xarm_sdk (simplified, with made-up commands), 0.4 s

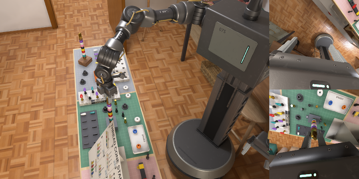R 654 -279 240, 0 0 -100, -1 100 0, 21. L 484 402 402, 0 0 -100, 0 -100 0, 110. Camera 1032 405 1160, -42 -52 -74, -78 63 0
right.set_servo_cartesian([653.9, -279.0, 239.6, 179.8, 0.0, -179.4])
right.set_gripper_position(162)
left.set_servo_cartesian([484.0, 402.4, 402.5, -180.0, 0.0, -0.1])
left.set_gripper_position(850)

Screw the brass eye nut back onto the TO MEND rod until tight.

right.set_servo_cartesian([654.4, -279.2, 239.4, 180.3, -0.2, -216.8])
right.set_gripper_position(280)
left.set_servo_cartesian([484.1, 402.1, 402.5, -180.0, 0.0, -0.1])
